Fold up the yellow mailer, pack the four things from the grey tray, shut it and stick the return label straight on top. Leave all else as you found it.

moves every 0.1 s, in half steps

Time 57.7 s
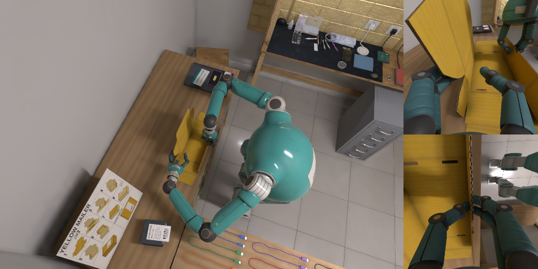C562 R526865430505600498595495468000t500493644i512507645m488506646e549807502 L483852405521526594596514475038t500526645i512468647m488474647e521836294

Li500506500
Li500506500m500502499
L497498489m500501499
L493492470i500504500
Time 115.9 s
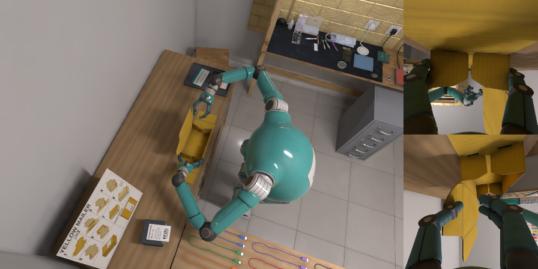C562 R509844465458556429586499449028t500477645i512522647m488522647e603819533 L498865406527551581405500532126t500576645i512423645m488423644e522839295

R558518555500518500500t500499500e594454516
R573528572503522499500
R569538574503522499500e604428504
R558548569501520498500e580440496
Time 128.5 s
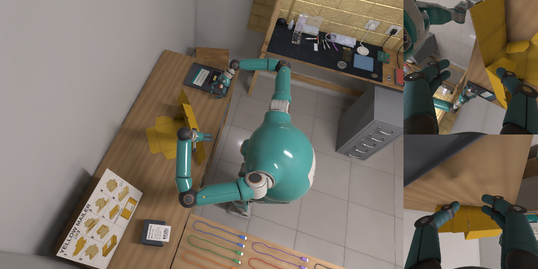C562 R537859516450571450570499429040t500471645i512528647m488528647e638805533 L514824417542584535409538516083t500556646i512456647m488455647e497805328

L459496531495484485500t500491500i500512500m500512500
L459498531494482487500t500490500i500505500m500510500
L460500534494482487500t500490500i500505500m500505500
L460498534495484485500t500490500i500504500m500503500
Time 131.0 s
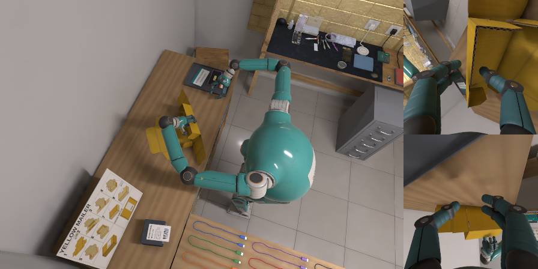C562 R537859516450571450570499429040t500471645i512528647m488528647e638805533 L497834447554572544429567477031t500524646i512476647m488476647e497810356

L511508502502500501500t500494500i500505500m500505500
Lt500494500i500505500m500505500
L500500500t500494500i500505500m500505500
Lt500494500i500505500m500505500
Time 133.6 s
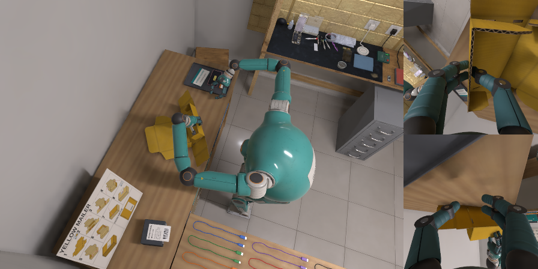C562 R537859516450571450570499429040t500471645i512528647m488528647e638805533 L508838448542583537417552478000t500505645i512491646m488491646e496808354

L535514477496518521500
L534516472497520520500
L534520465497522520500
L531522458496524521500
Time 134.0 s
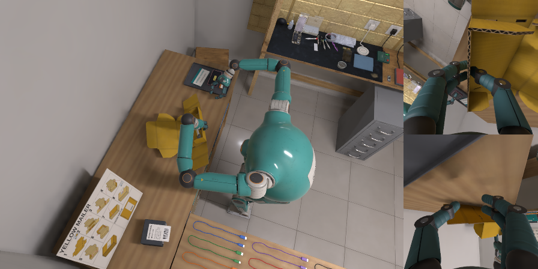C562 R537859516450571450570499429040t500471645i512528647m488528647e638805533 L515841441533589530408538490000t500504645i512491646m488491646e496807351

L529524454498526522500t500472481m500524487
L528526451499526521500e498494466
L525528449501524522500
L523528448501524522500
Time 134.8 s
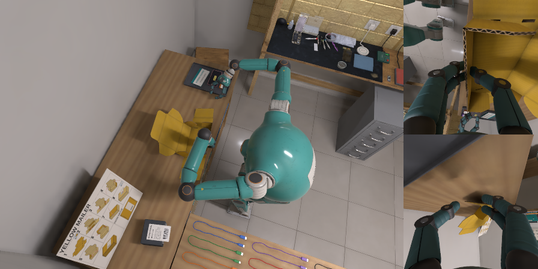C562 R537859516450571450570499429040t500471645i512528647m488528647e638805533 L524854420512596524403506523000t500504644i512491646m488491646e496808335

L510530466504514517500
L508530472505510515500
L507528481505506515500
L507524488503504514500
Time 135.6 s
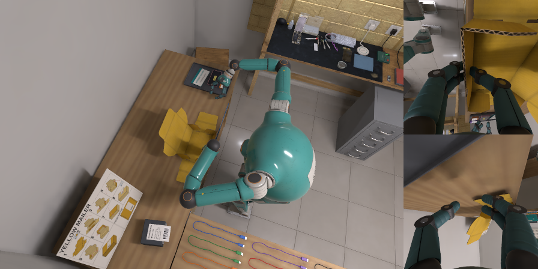C562 R537859516450571450570499429040t500471645i512528647m488528647e638805533 L526864413497596528406488531000t500504644i512491646m488491646e497812328

hold
R487526464 L493500500506504499500
R476552429 L486502500512506500500t500473482i500525486m500525486
R475554423 L485500498517506499500
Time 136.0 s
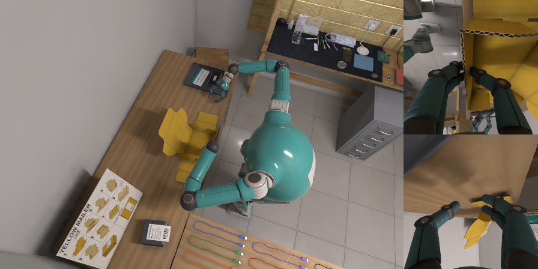C562 R534865509450571450570499429039t500471645i512528647m488528647e636807533 L525864413498595532407487533000t500504644i512491646m488491646e498813325

R482542439 L490496496520504498500
R490524463 L493494496521502497500
L496494495520500494500
L498494492518500494500
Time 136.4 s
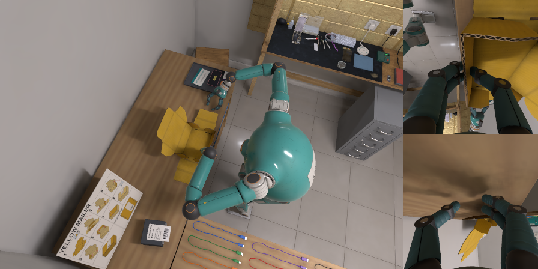C562 R531871500450571450570500429039t500471645i512528647m488528647e633811534 L523863413501589545407484532000t500504644i512491646m488491647e502814314

L498492492515500495500
L498496496509500496500
hold
L500500500
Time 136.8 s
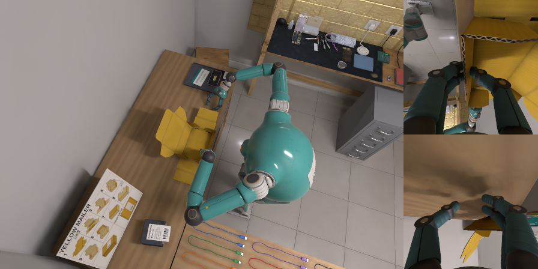C562 R531871500450571450570500429039t500471645i512528647m488528647e633811534 L523861412503586551406484531000t500504644i512491646m488491647e504814309

Lt500473483m500526485
hold
hold
R489500476e485500502
R477500453e472504504
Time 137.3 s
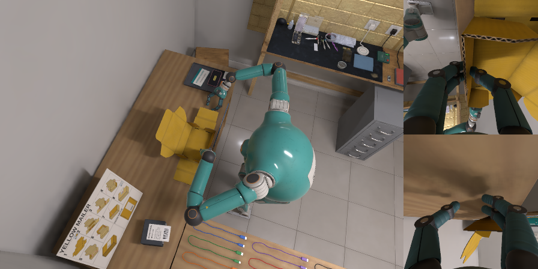C562 R531871499450571450570499429039t500471645i512528647m488528647e632811534 L523861412503586551406484531000t500504644i512491646m488491647e504814309

R476498445e472508504
R482498449e477510502
R490496468e483506501 L501502503497500501500
R495490485e490496501 L501504506492500502500
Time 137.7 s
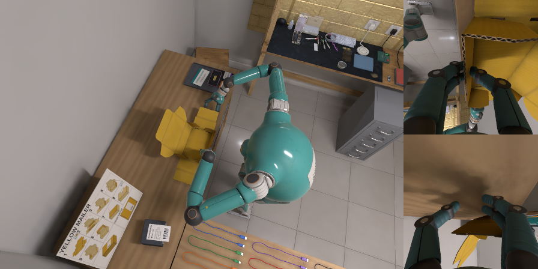C562 R527870489450571451570500429039t500471645i512528647m488528647e627812534 L523861412502586550406484531000t500504644i512491646m488491647e503814310

R497486493 L502508508488500504500
R498482492 L504510509483500504500
R496478488499498502500 L504510509480500506500
R493476481m500501500 L503510507480500506500
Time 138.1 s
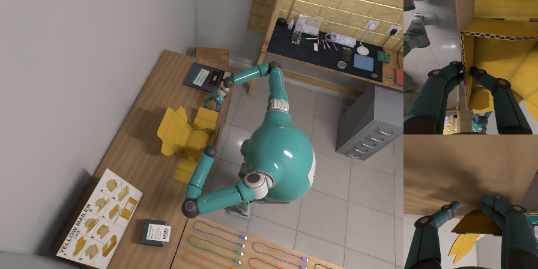C562 R526867487450571451570500429039t500471645i512528647m488528647e626810535 L523863413500591541407485533000t500504644i512491646m488491647e500814320

R492476479496500502500 L501510506485500505500
R491474480 L501512503489500503500
R491476480498500503500 L502512501492500502500m500527484
R493480481 L500510500494500501500
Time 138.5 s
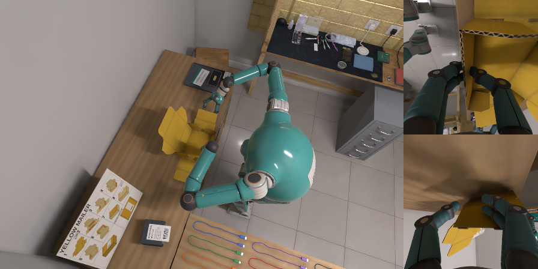C562 R524861482449569449570500429040t500471645i512528647m488528647e624810535 L524865414496595531407485535000t500504644i512491646m488491646e498813327

R496488488497500501500 L498510499
R498496496
hold
hold
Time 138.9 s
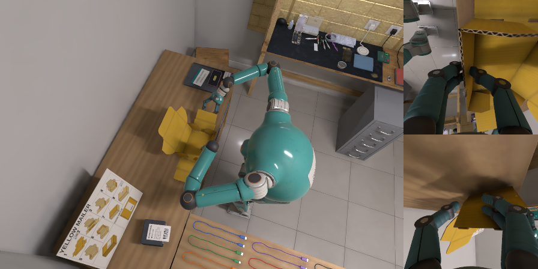C562 R523860481448568448571500429040t500471645i512528647m488528647e624810535 L524865414496595530407485535000t500504644i512491646m488491646e498813327

Lt500474484
Rm500501499
R497500501 L498510499498500499500
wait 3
R493498500499496502500t500491500i500509500m500510501 L494510501499500494500
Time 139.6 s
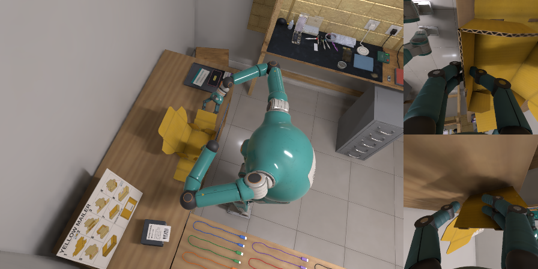C562 R523860481448568448571500429040t500471645i512528647m488528646e624810535 L524865414496595530408485535000t500504644i512491646m488491646e498813327

R487496501496492502500t500483500i500517500m500521500 L492510502496500491500
R483496504495490504500t500476500i500524500m500532499 L487512501496500488500
R485498502494490506500t500473500i500527500m500538496 L485512502495500485500
R485498502495490504500t500472500i500523500m500538494 L483512504493498484500
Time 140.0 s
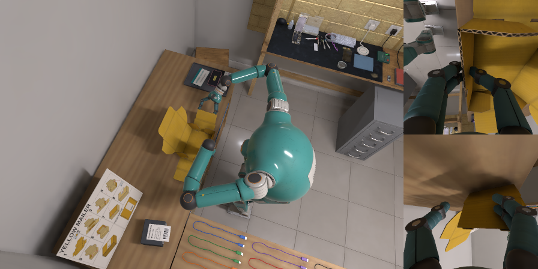C562 R521859481450566444575500433080t500452646i512547647m488551647e622816534 L523864414502596528407492536000t500504644i512491646m488491646e498813327

R485498502495490504500i500521499m500535491 L483512504493498484500
R485498502495488504500m500524491 L483512504494500487500t500472481i500525487m500524487
R485498502493488503500t500496499m500512494 L485514502496500488500
R483496501492490505500m500502499 L487514501496500491500
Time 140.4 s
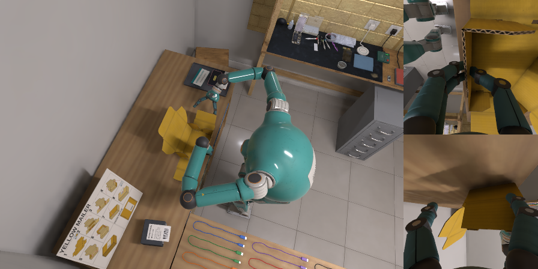C562 R518858481453562437580500440126t500428646i512571647m488590638e618822533 L521864415513596524407503536000t500504644i512490646m488491646e498813328

R479496499491488506500m500496503
R476496497490488505500m500492506
R474496496491488504500m500488507 L494512499500498500500
R476498497492488505500m500487507e468520492
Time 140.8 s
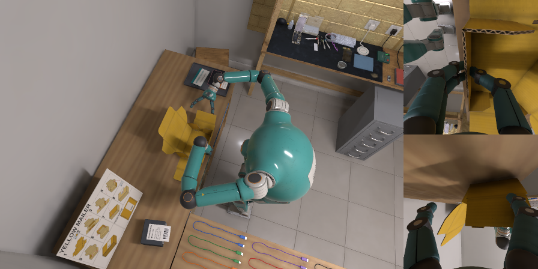C562 R513857481458555428586499449126t500427645i512572647m488586641e612828531 L520864415516596523407507535000t500504644i512490646m488491646e498813328

R476498497491488506500m500487506e466518490 L496514500
R475496494490488505500m500489504
R474494493491490504500m500490503
R475496491491490504500m500492502
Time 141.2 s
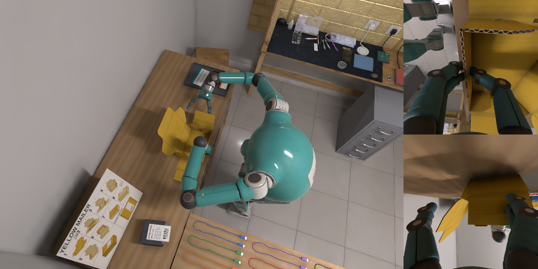C562 R509856479463548420590500457126t500427645i512572647m488573647e605833529 L520864415516596524407507535000t500504644i512490646m488491646e498813328

R476494490491492504500
R474494489492492502500
R474494489493492503500m500498500
R478494486493494503500m500499500
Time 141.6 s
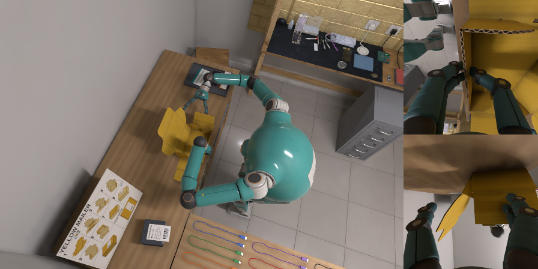C562 R504855477467542416593499463126t500427645i512572647m488569648e597836526 L520864415516596524407507535000t500504644i512490646m488491646e498813328

R483494485
R485494483497500501500m500501500
R486494482497500501500
R485496483497500501500m500501500
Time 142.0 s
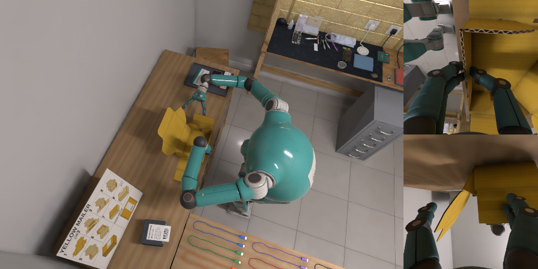C562 R501853473468539414594500465126t500427645i512572647m488571647e593837524 L520864415516596524407507535000t500504644i512490646m488491646e498813328

R487496487497500501500
R493498493
hold
R498500499
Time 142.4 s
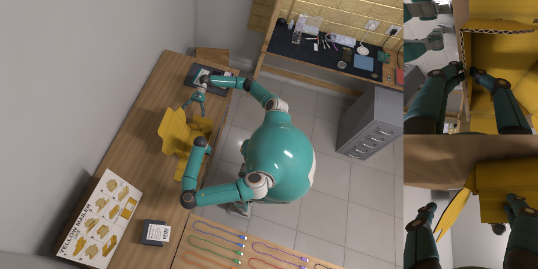C562 R499852471468538413594500466126t500427645i512572647m488572647e592838523 L520864415516596524407507535000t500504644i512490646m488491646e498813328

hold
Rt500505500i500496500m500496500
R498502499500498500500t500513500i500488500m500488500
R499502494498496499500t500512500i500488500
R497502493498496499500t500509500i500489500m500489500
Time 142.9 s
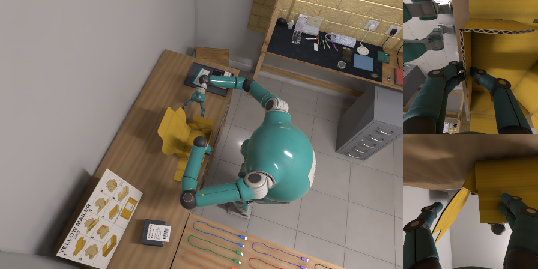C562 R499852471470538412594499467107t500438645i512562647m488563647e591838523 L520864415516596524407507535000t500504644i512490646m488491646e498813328

R497502493499496502500t500506500i500489500m500489500
R500502493499496502500t500505500i500489500m500488500
R501500491t500505500i500489500m500488500
R504500490500498500500t500506500i500489500m500488500
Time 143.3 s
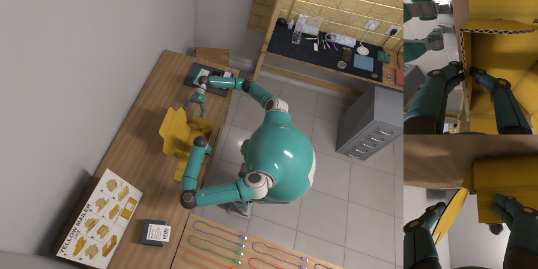C562 R499852469472537411595500470086t500445646i512548647m488549647e590839522 L520864415516596524407507535000t500504644i512490646m488491646e498813328

R504500490t500507500i500488500m500488500
R505500489498498499500t500508500i500488500m500488500
R505500489t500509500i500488500m500488500
R505500489t500509500i500495500m500490500
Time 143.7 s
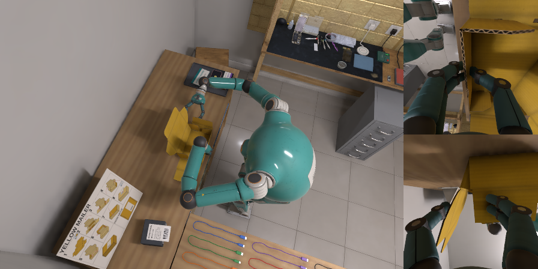C562 R501852466473536411596499471064t500454646i512534647m488536647e590839522 L520864415516596524407507535000t500504644i512490646m488491646e498813328

R505500492499500502500t500509500i500496500m500495500
R505502492t500510500m500496500
R505502492t500505499i500495499m500496499e507498504
R505500492498500499500t500515497i500486497m500487497e507496504
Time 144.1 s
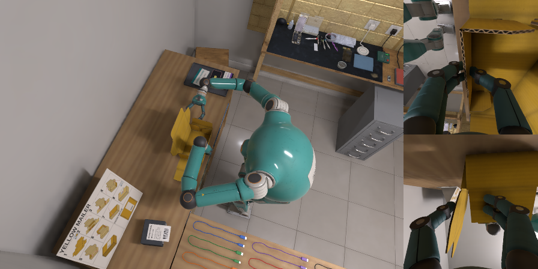C562 R502852465473535410596500471049t500463645i512530646m488530646e592840522 L520864415516596524407507535000t500504644i512490646m488491646e498813328

R506500494t500525493i500478494m500480495
R506502494t500520495i500484495m500485496
R506502494t500514496i500486497m500486497 Li500526486
R507502493t500502501i500495501m500495501
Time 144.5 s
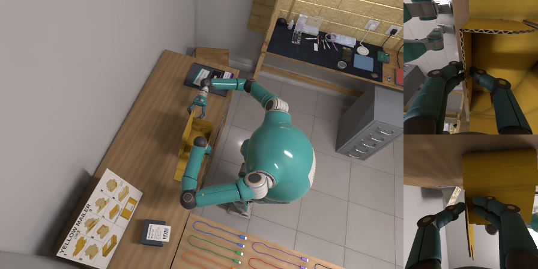C562 R504852463473535410596500471010t500483641i512510641m488511641e593840523 L520864415516596524407507535000t500504644i512490646m488491646e498813328

R507502493t500497503i500501503m500500503
R508504491t500496503i500503503
R506502490t500499502i500502502m500503503
Rt500500501
